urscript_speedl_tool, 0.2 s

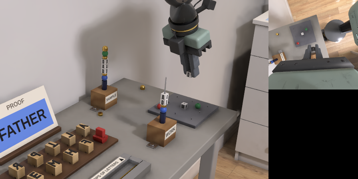R 162 406 1039, 24 94 24, 70 0 -72, 14. Camera 572, 2 41 91, 100 -5 0

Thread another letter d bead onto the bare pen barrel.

speedl(in_tool([-0.161, -0.004, -0.155, 0.16, 0.00, -0.44]), a=5)
rq_move(230)
